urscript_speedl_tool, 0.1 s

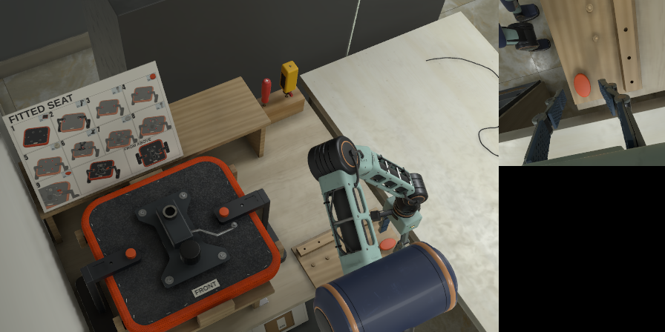R 474 1797 901, 0 100 0, -47 0 88, 65. Base. Camera 1865, 3 84 54, 100 -3 0

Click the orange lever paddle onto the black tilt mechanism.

speedl(in_tool([0.004, 0.003, 0.075, 0.00, 0.00, 0.00]), a=5)
rq_move(166)
set_base([0.000, 0.000, 0.00])
